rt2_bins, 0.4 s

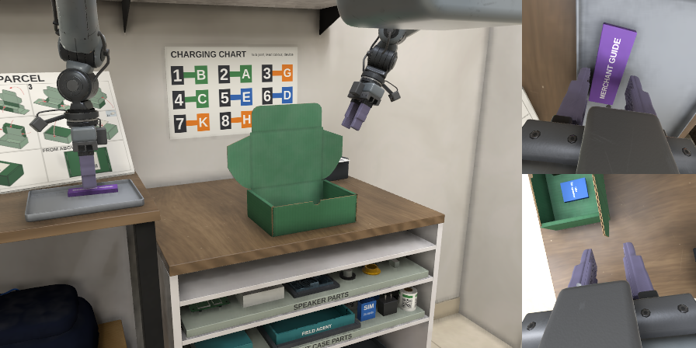R 504 -273 233, 4 47 -88, 99 -11 -1, 35. L 544 449 161, 0 0 -100, -99 13 0, 45. Base. Camera -471 575 414, 84 -47 -25, -49 -87 -1

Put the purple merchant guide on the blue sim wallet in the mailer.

0 128 128 128 128 128 128 160 128 127 116 128 129 122 144 128 128 128
